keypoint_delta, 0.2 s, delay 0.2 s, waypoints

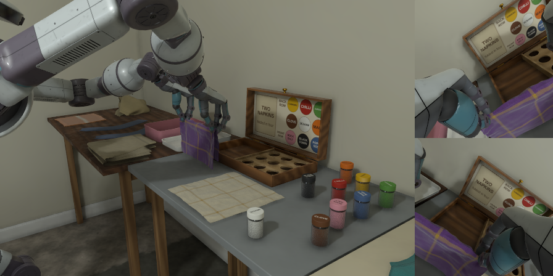R 13 328 1253, 2 100 2, 83 -3 56, 0, tips 21 52 151, 31 65 153, 6 66 152. L -106 327 1429, 3 100 2, -83 4 -56, 0, tips 22 -53 152, 32 -67 155, 6 -63 152. Base. Camera 497, -1 28 96, 100 4 0

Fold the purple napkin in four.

R500506501499499499499499499t504524489i498484493m501495498 L499505501500499498500499498t503476489i498519491m501504497
